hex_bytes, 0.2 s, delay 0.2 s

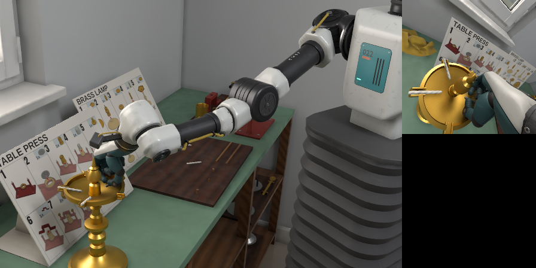R -192 615 1025, 2 100 -4, -71 4 70, 0, tips 17 35 106, 18 59 108, 6 42 72, -10 39 64, -21 39 58. Base. Camera 834, 2 41 91, 100 -5 0

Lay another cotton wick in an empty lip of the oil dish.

757860706802801855FEB80080080080080080080080080080080F80A800800800800800800
